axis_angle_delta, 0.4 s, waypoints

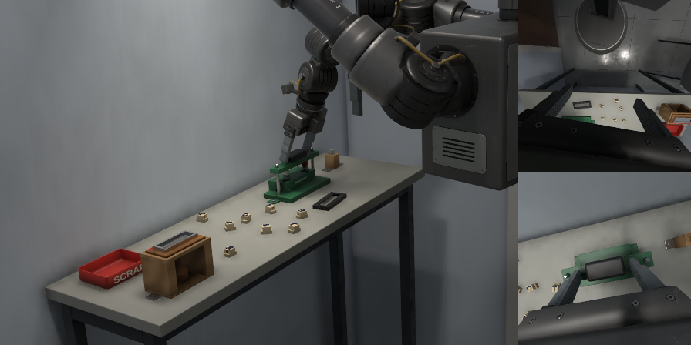R 657 17 102, 37 8 -93, 21 -98 0, 86. L 298 108 292, 0 0 -100, 0 100 0, 110. Camera -863 1384 712, 74 -60 -31, -65 -76 -7

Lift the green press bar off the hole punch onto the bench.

right position: 0.2 0.0 -0.4; rotation: 0.13 -0.33 0.93 0.6
left position: 0.0 0.0 0.0
